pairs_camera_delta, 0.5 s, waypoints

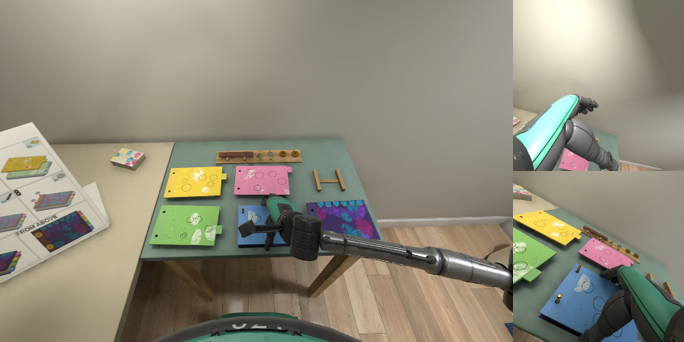R 27 143 596, -22 58 78, -2 -81 59, 96, tips 15 -17 121, 21 109 123, 4 107 125, -13 108 121, -28 99 105. L -59 -260 262, 82 14 55, 36 62 -70, 96, tips 15 12 123, 21 -106 124, 4 -106 125, -13 -107 122, -28 -104 102. Base. Head 0 48. Camera 565, 0 -64 -77

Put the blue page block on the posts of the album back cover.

R: position x=+0 y=-9 z=-10 grip=-1 thumb thumb_x=+0 thumb_y=-3 thumb_z=-1 index index_x=+0 index_y=+6 index_z=-3 middle middle_x=+0 middle_y=+3 middle_z=-1 ring ring_x=+0 ring_y=+3 ring_z=-2 little little_x=+0 little_y=+3 little_z=-1 | L: position x=+0 y=+0 z=+0 | base forward=+0 left=+0 turn_left=+0.0 | head pan=-0.2 tilt=-0.1
